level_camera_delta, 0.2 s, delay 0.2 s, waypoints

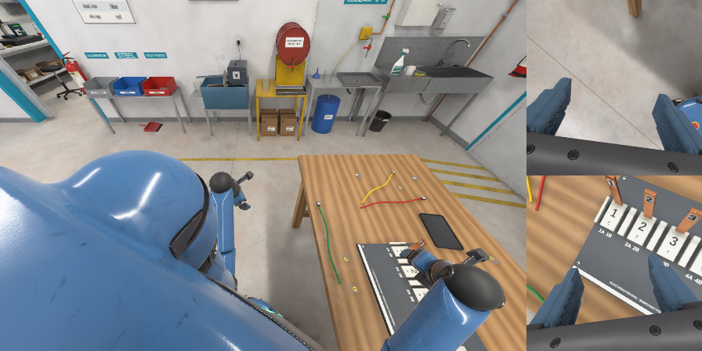R 471 574 164, 35 85 40, 63 10 -77, 75. L -94 638 462, 19 90 39, 46 27 -84, 94. Base. Head 42 47. Camera 772, 0 73 68, 100 0 0

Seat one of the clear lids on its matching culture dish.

R622501399500545488496 L500500500 B500500500
